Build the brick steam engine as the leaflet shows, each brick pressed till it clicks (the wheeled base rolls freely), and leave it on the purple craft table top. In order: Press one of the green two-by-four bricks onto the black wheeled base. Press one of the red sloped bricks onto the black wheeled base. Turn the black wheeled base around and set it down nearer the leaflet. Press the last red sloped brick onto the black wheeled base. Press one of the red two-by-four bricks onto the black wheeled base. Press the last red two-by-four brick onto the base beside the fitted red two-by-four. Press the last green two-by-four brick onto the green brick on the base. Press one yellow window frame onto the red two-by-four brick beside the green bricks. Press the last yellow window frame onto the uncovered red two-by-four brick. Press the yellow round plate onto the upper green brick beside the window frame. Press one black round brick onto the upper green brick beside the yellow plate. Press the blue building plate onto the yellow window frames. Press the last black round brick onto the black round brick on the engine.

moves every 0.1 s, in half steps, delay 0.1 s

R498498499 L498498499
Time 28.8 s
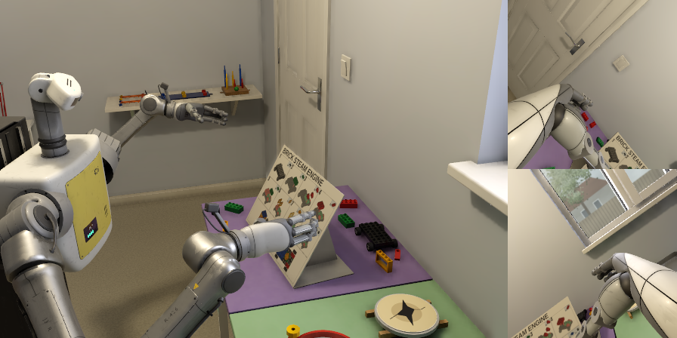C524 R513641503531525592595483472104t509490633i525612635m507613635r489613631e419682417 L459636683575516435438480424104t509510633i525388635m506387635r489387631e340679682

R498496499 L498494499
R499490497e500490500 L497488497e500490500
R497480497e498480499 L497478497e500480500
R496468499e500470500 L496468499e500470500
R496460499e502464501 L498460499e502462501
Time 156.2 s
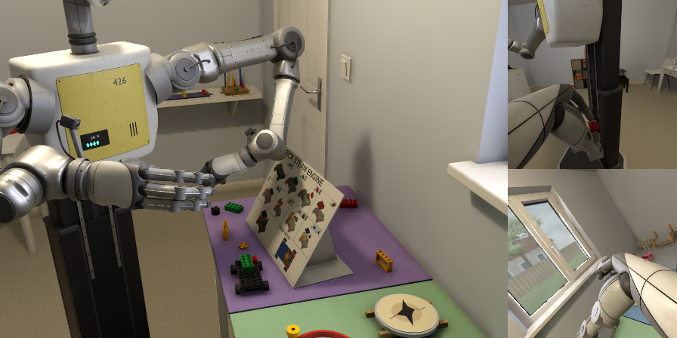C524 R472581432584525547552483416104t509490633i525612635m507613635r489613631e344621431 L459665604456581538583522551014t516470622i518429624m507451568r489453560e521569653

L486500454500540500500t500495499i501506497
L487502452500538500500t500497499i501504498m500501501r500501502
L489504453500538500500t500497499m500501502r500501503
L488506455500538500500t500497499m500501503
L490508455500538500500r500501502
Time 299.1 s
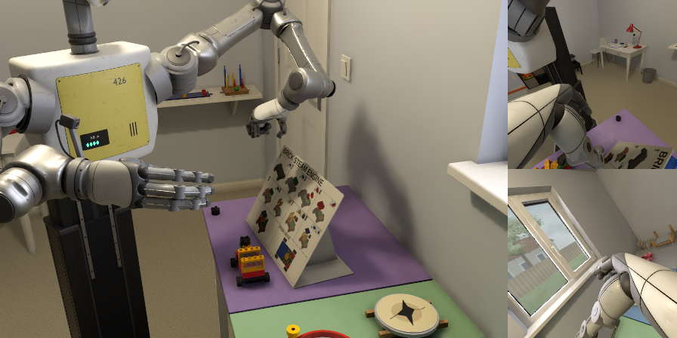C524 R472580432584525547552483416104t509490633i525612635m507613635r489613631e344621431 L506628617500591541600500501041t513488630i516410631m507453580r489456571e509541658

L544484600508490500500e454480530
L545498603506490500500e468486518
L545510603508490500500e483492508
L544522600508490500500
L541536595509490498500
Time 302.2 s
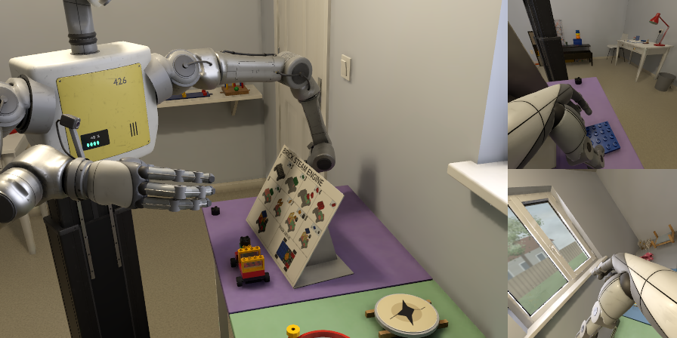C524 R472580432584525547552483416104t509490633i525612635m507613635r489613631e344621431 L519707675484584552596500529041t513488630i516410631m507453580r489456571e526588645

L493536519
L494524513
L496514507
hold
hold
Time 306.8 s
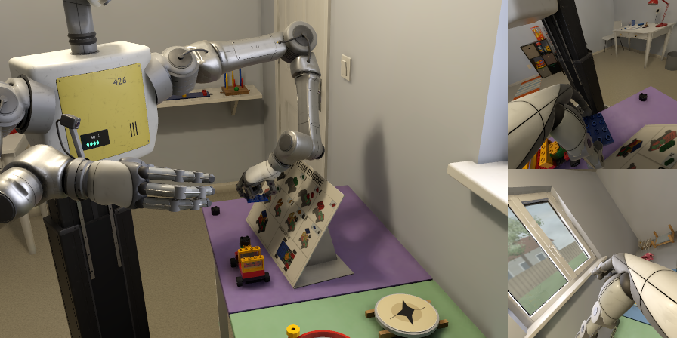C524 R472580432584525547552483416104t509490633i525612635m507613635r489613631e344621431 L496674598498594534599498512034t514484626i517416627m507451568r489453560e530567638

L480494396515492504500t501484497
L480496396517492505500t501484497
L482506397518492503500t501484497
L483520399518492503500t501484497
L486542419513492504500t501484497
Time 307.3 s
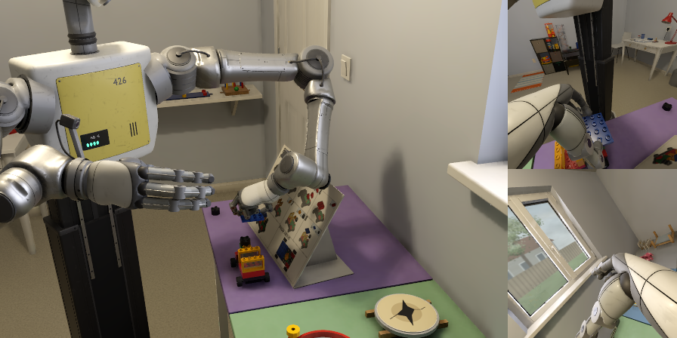C524 R472580432585525547552483416104t509490633i525612635m507613635r489613631e344621431 L492674570492587548598499518034t514484626i517416627m507451568r489453560e540581612

L495564446t501484497
L502570471t501484497
L503558484t501484497e493538467
L501534490t501484497
L501514496t501484497
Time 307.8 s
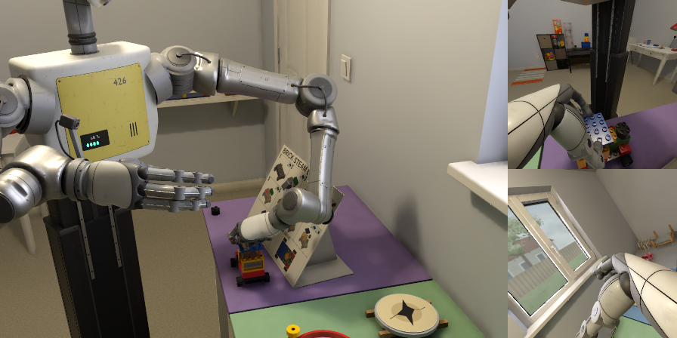C524 R472580431584525547552483416104t509490633i525612635m507613635r489613631e344621431 L491689557488583554598500522034t514484626i517416627m507451568r489453560e539595595

hold
hold
hold
hold
hold
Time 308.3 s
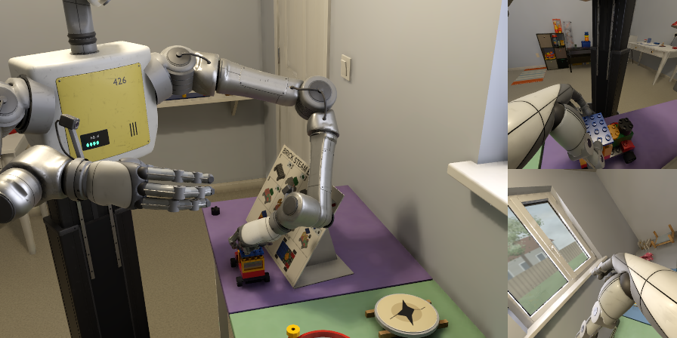C524 R472580431584525547552483416104t509490633i525612635m507613635r489613631e344621431 L491691556488584553598500522034t514484626i517416627m507451568r489453560e539596594

L499500504
hold
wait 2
L498504501501500498500
L498508501501498496500
L498508501
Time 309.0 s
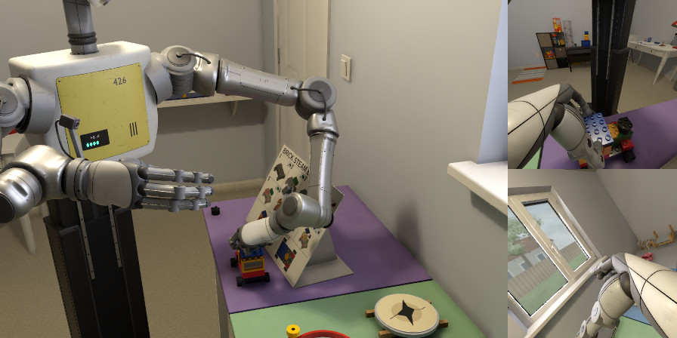C524 R472580431584525547552483416104t509490633i525612635m507613635r489613631e344621431 L491692556489584553598499522034t514484626i517416627m507451568r489453560e539596594

L498504501
L498504499
L498504499
L498504501
L498508501
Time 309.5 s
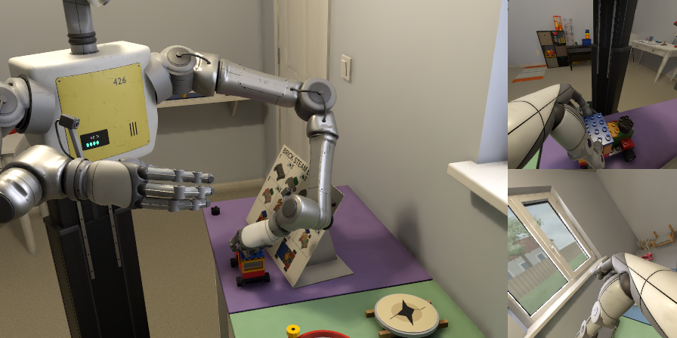C524 R472580431584525547552483416104t509490633i525612635m507613635r489613631e344621431 L491693556489584553597498523034t514484626i517416627m507451568r489453560e539597594

hold
hold
L499506504
hold
hold
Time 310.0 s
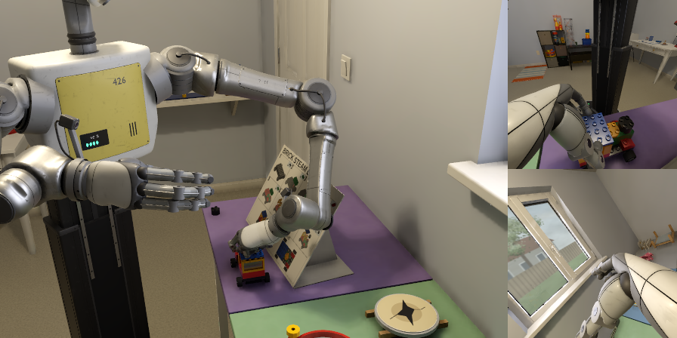C524 R472580431585525547552483416104t509490633i525612635m507613635r489613631e344621431 L491693556489584553597498523034t514484625i517416626m507451568r489453560e539597593

L499498504
L499492504
L499492502
L500496500498498499500
hold
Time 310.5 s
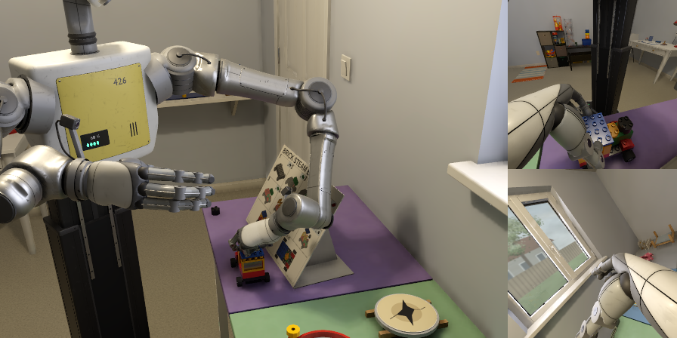C524 R472580431584525547552483416104t509490633i525612635m507613635r489613631e344621431 L491692556489584553597498523034t514484626i517416627m507451568r489453560e539597594

L498500499
hold
L498502499
L499502502
L499504502
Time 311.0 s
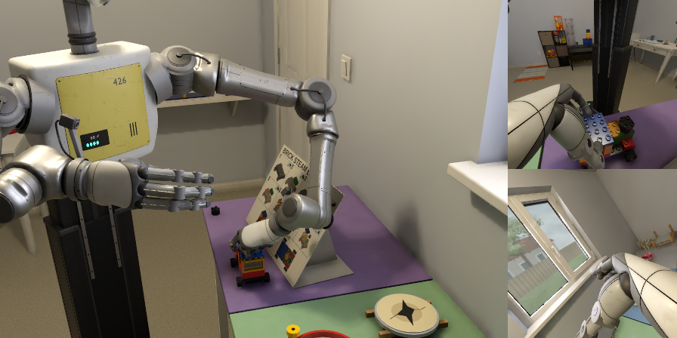C524 R472580431584525547552483416104t509490633i525612635m507613635r489613631e344621431 L491693556489584553597498524034t514484626i517416627m507451568r489453560e539597594

L498504501
L498506501
hold
hold
hold
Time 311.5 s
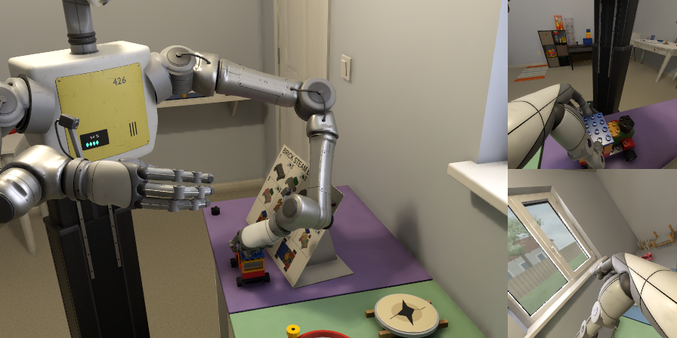C524 R472580431585525547552483416104t509490633i525612635m507613635r489613631e344621431 L491693556489584553597498524034t514484626i517416626m507451568r489453560e539597594

hold
hold
L497500503
L497494503
L498492501
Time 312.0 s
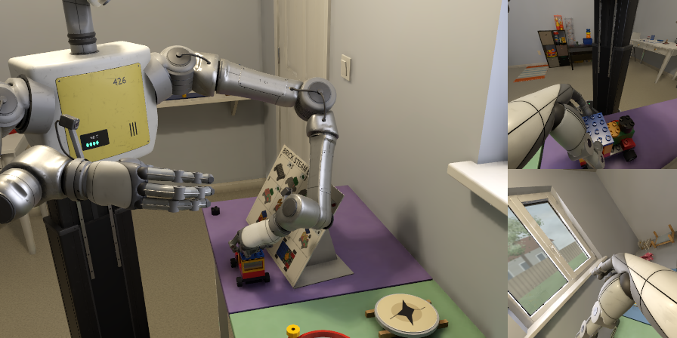C524 R472580431584525547552483416104t509490633i525612635m507613635r489613631e344621431 L491693556489584553597498524034t514484626i517416626m507451568r489453560e539597594

hold
L498498501
L498500501
L498502501
hold
L499502502
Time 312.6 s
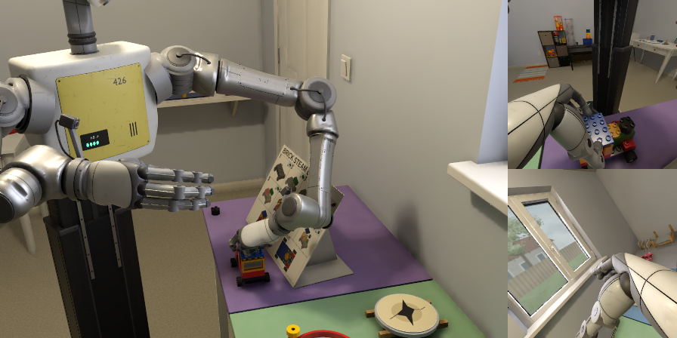C524 R472580431584525547552483416104t509490633i525612635m507613635r489613631e344621431 L491692556489584553597498524034t514484626i517416626m507451568r489453560e539597594

L499504502
L498506501
L498506501
L498506501
hold
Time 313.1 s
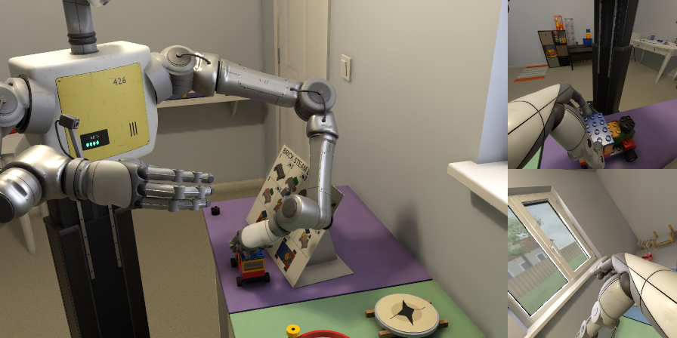C524 R472580431585525547552483416104t509490633i525612635m507613635r489613631e344621431 L491693556489584553597498524035t514484626i517416626m507451568r489453560e539597594

hold
hold
hold
hold
L498512506501500498500t504475494i502522494m500501501
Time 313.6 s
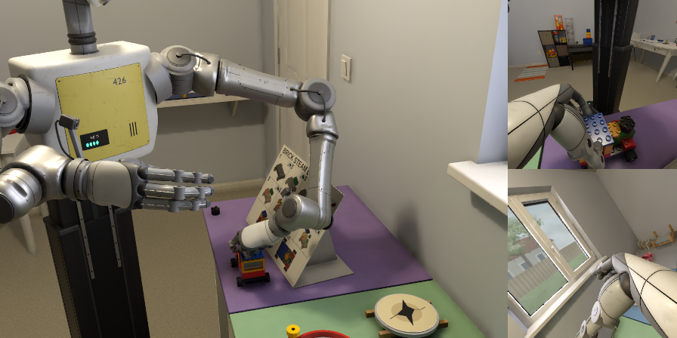C524 R472580431584525547552483416104t509490633i525612635m507613635r489613631e344621431 L491693555489584553597498524035t514484626i517416626m507451568r489453560e539597594

L500520506t504468491i503529491
L500524508499502498500t505467491i504530490
L502526509499502498500t503467491i504531488m500500499
L501530511t503467491
L503532511501502498500t503467491i504530489
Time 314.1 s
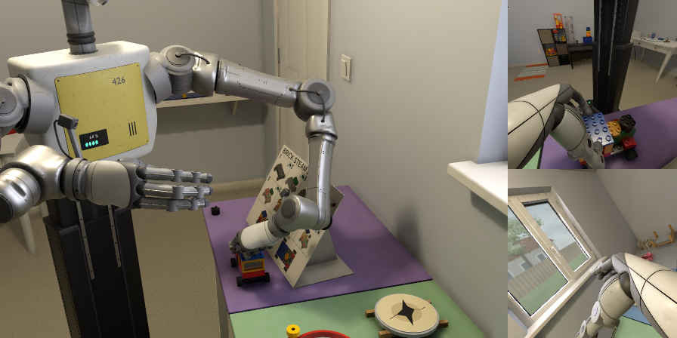C524 R471580431585525547552483416104t509490633i525612635m507613635r489613631e344621431 L491694556490585552597496524034t514484625i518416626m507452568r489453560e538598594

Lt503467492
Lt503467492i503530490
Lt503467492
Lt503467492
L503526511t502475496i502523494
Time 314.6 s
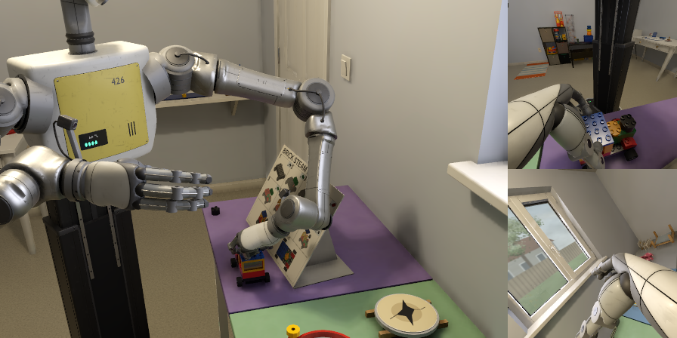C524 R471580431585525547552483416104t509490633i525612635m507613635r489613631e344621431 L491695556491585552597496524035t514485624i518416625m507452568r489453560e538598594

L502518509501502498500t501491499i501508499
L500508506501500498500t500500501i500500501
L499500504t500501501i500499501
L498494501t500501502i500499502
L498492501t500501501i500498503
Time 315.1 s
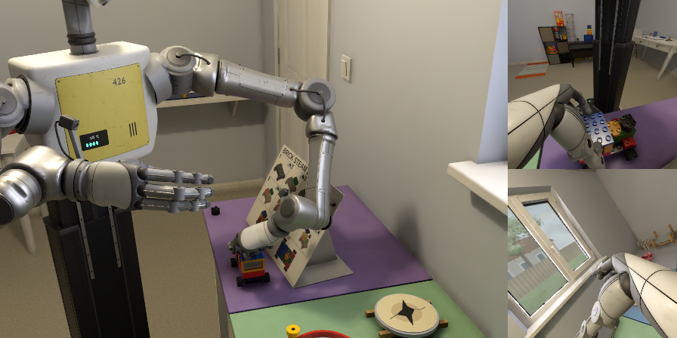C524 R472581431584525547552483416104t509490633i525612635m507613635r489613631e344621431 L491694556491585552597495525035t514485624i519416625m507452568r489453560e539597594

L498490499500500500500t499502502i500496504
L499474496t498506506i499493507m500501505r500502504
L499456496500502500500t499504505m500501506r500503507
L489452518499510502500i498498502m500500506r500503507
L477460545499520502500m500500507r500501506
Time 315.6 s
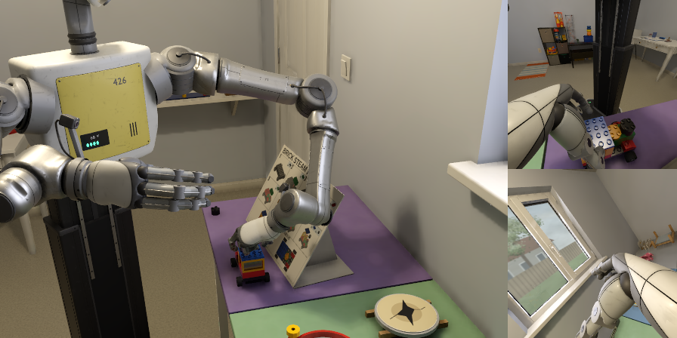C524 R472580431585525547552483416104t509490633i525612635m507613635r489613631e344621431 L491689555492585552597495524045t512491631i518408633m507453572r489456564e540594595

L467482572502526501500m500500506
L463500585502530501500r500500502
L461510591501530502500m500500502r500500501
L461512593501530502500
L461514593501530502500e498508508
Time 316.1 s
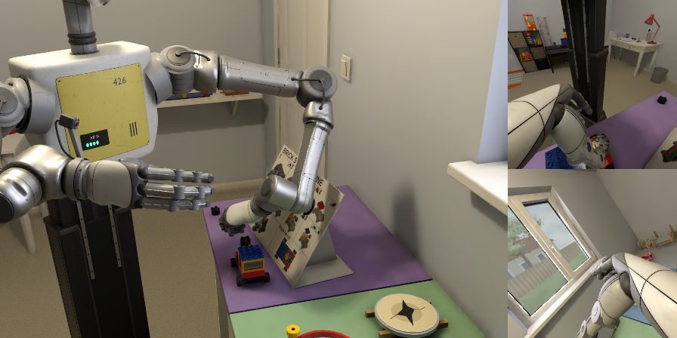C524 R472580431584525547552483416104t509490633i525612635m507613635r489613631e344621431 L483685573503585553600496501044t512490631i516408633m507453579r489457571e540590600

L461514593502528501500e497510503
L461514593502528501500
L459514592501530502500
L459514592501530502500
L461514593502528501500
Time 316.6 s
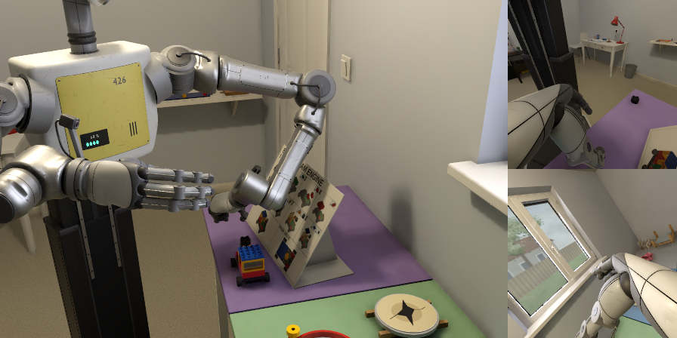C524 R472580431584525547552483416104t509490633i525612635m507613635r489613631e344621431 L474689597516584551597497474044t512490631i516408633m507453580r489457571e539593602

L461512593502528501500
L461512593502530501500e489542495
L460514595502530501500e485550494
L461514593502530501500e484556499
L460512595502530501500e476564504
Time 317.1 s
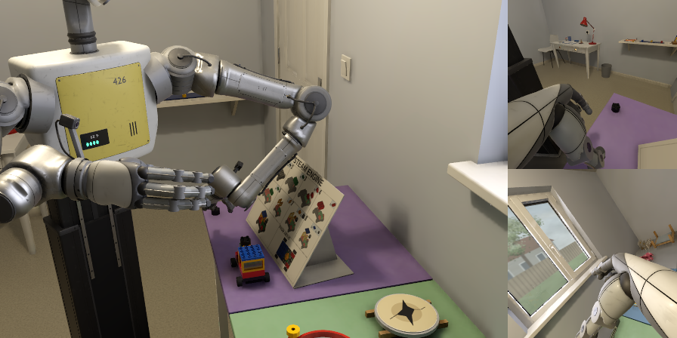C524 R472580431584525547552483416104t509490633i525612635m507613635r489613631e344621431 L465692621529584546586498449044t512490631i516408633m507453580r489457571e536604603

L460512595502528501500e468566526
L460514595502528501500e460568545
L461518591502530501500e454568558
L470526581502528501500e455558556
L479534565502522501500e460548536
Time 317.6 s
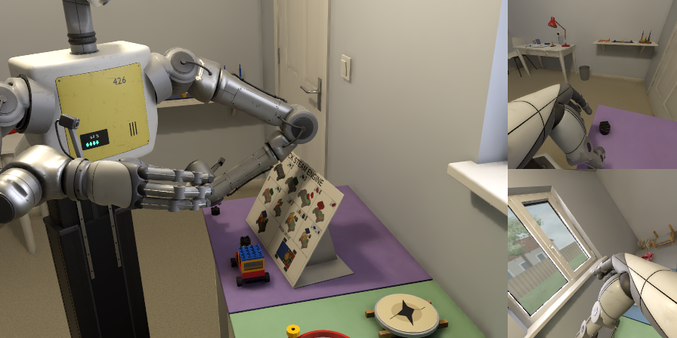C524 R472580432584525547552483416104t509490633i525612635m507613635r489613631e344621431 L455696646540584537570499428044t512490631i516408633m507453580r489457571e527621612

L493540540500514500500
L503538518
L504524507
hold
hold
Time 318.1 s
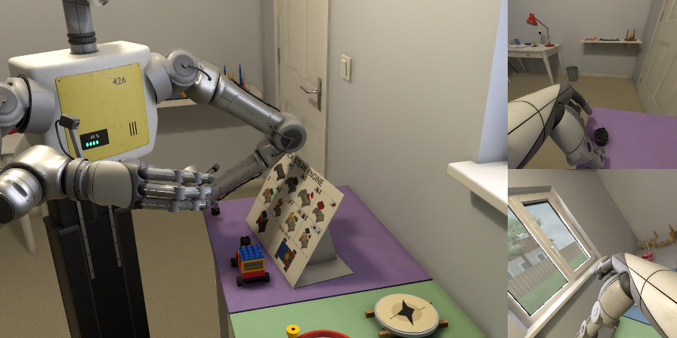C524 R472580431584525547552483416104t509490633i525612635m507613635r489613631e344621431 L454705655543584533561500421044t512490631i516408633m507453580r489457571e521629617

hold
L503512503t501498498i500502498
L507524506t501494495i500505495
L508528509t502492492i500508492
L508522509t502490493i500509493
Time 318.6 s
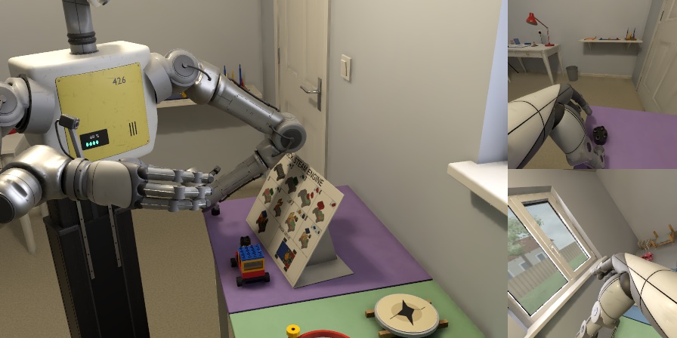C524 R472580431584525547552483416104t509490633i525612635m507613635r489613631e344621431 L455708656543584533561500421039t513487629i516411630m507453580r489457571e520629617

L505512506t501494498i500500501
L499504502t500495501i501506500m500500499r500500499
Lt499505502i500500498m499500500r500500501
Lt500503499i500501497
Lt500500498i500501499m500500501
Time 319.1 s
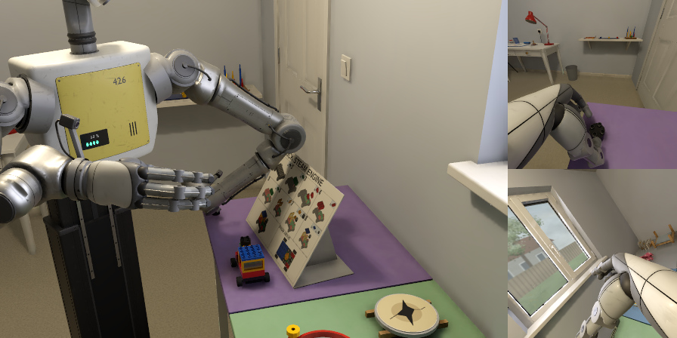C524 R472580431584525547552483416104t509490633i525612635m507613635r489613631e344621431 L456711656543584533561500421027t515479624i517421625m507453580r489457571e520629618

Lt501496498i501503500
Lt501496499
Li500501500
Lt500498500i500504499r500500499
Lt501489498i502513496m500500497r500500497
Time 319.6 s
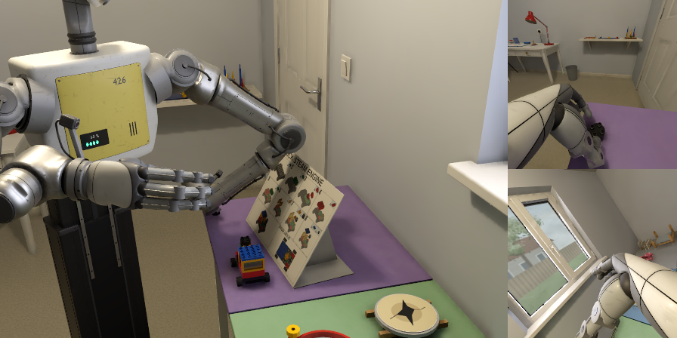C524 R472580431584525547552483416104t509490633i525612635m507613635r489613631e344621431 L456711656543584533561500421024t515478622i517422624m507453580r489457572e520629618

L499502502t500500501i500501500m500500499r501500500
L503512505t500502500i499495501m500500501r500500501
L507522506t499504501
L507522506m500500501
L505516506
